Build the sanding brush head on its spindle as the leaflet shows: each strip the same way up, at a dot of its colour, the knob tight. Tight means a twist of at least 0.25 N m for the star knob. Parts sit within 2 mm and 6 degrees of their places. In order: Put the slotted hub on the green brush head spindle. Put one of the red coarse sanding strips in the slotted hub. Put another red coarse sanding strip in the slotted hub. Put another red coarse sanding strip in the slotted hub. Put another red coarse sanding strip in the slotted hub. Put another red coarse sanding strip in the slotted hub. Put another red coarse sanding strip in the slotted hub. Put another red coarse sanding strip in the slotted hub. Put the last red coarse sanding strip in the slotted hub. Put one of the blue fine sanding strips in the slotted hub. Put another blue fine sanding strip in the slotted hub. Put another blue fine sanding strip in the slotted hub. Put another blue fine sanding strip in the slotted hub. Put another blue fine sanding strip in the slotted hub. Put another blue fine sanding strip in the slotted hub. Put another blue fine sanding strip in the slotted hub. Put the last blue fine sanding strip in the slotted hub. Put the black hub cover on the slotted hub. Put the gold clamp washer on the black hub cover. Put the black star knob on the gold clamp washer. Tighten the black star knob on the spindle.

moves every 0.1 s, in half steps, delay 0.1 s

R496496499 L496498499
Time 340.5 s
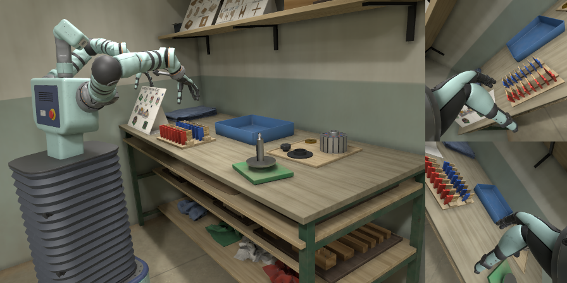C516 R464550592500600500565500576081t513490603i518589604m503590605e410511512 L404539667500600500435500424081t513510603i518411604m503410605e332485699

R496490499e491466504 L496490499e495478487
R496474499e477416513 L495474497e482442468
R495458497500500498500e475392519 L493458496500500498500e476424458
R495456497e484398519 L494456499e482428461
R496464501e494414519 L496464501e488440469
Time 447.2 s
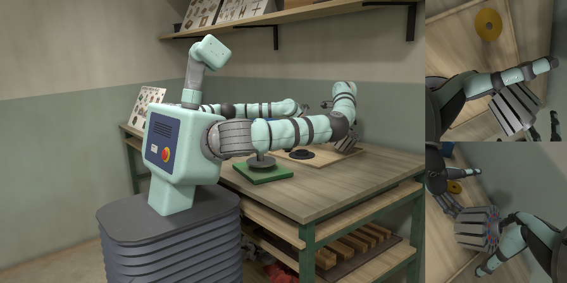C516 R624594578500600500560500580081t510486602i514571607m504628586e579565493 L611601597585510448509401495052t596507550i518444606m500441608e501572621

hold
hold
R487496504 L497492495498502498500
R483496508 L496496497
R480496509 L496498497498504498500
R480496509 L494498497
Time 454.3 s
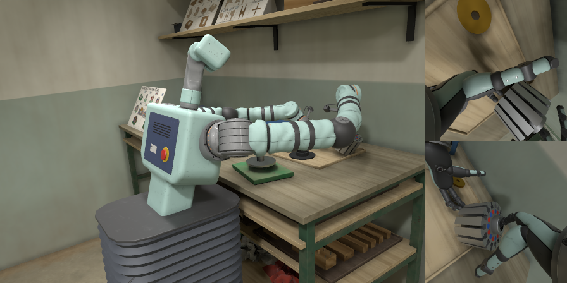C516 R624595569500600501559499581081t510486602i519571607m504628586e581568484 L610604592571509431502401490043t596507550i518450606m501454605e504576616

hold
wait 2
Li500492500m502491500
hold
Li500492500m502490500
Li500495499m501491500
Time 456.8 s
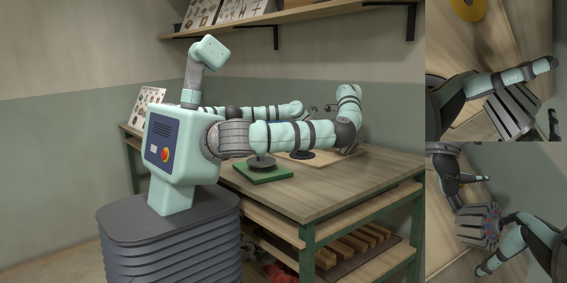C516 R624595569500600500559500581081t510486602i518571607m504628586e581567484 L616603589577509437506400494057t596508550i518438606m503438605e508574610

R489490506 L494484497i499504499m501503501
R487488508 L494482497i499507498m501507500
R487488508 L495482495i499510498m501511499
R486490510 L495480495
R487486508 L495474493
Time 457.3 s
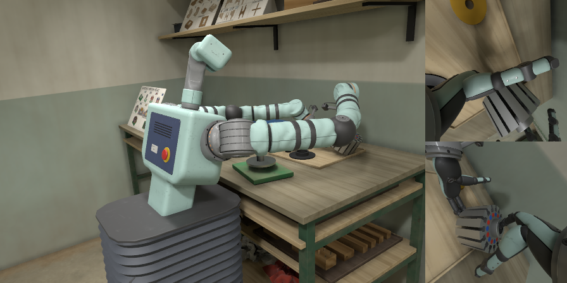C516 R623594571500600500560500580081t510486602i515570607m504628586e581566485 L616602590577510437507400494061t596508550i517435605m504434607e508573611

R487482506 L493468493m500513497
R485478506 L493466493m500512497
R485480506 L493468493
R487480506 L495468493
R489482506 L495470493m500511498e508484489
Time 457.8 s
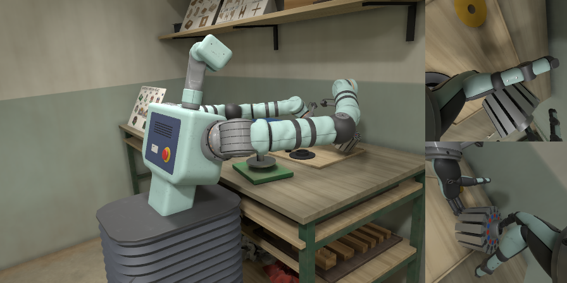C516 R622590572500600500560500580081t510486602i514570607m504628586e581564486 L615598590577510437508401493061t596508550i517435605m505434607e507571612

R487488504 L495474491e508486489
Lm499512498e510496487
L497482491
hold
hold
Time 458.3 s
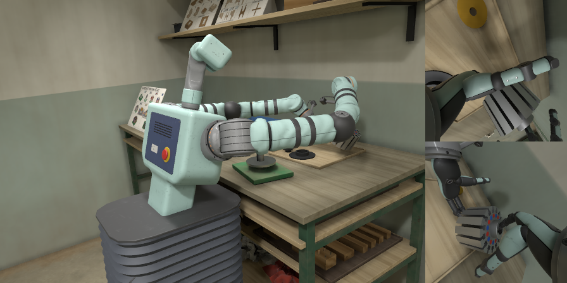C516 R622588572500600500560500580081t510486602i514570607m504628586e581563487 L614596590577510437508401493061t596508550i517434605m504433607e507569613

R489496504
hold
hold
hold
hold
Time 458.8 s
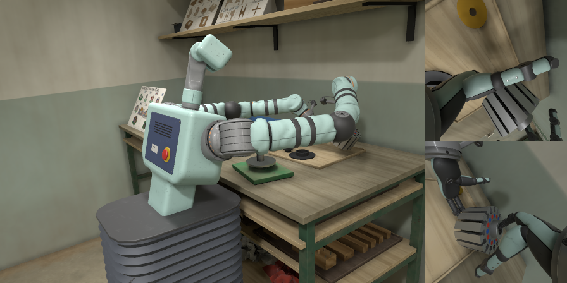C516 R622588572500600500560500580081t510486602i514570607m504628586e581563487 L614596590577510437508401493061t596508550i517434605m504433607e507569613

hold
hold
hold
hold
hold
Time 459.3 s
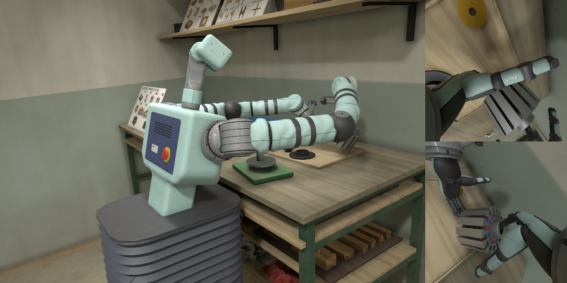C516 R622588572500600500560500580081t510486602i514570607m504628586e581563487 L615596590577510437508401493061t596508550i517434605m504433607e507569613

hold
hold
hold
hold
hold
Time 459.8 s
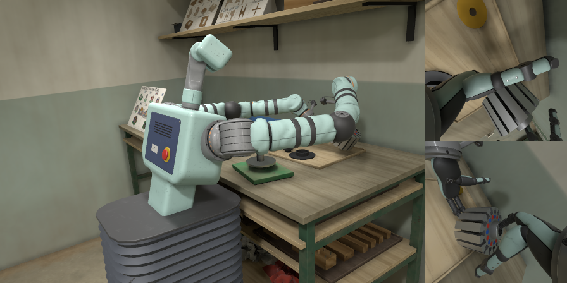C516 R622588572500600500560500580081t510486602i514570607m504628586e581563487 L614596590577510437508401493061t596508550i517434605m504433608e507569613

hold
hold
hold
hold
hold
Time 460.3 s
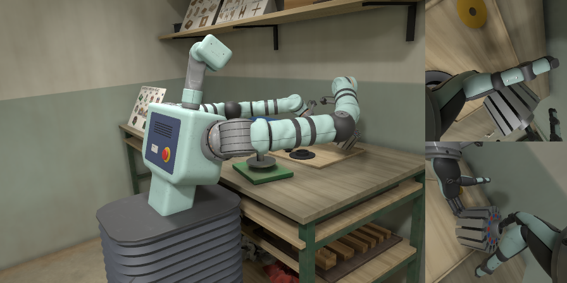C516 R622588572500600500560500580081t510486602i514570607m504628586e581563487 L614596590577510437508401493061t596508550i517434605m504433607e507569613

hold
hold
hold
hold
hold
